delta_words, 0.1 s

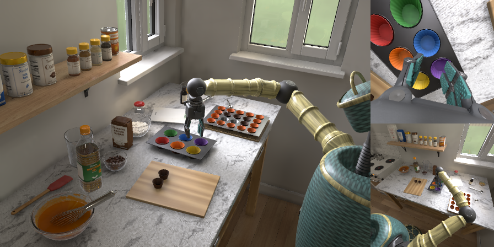R 73 828 1433, 0 100 0, 96 0 27, 52. Base. Camera 913, 2 48 88, 100 -4 0

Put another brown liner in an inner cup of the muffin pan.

R left 28 near 57 tipaway 0 B500500500
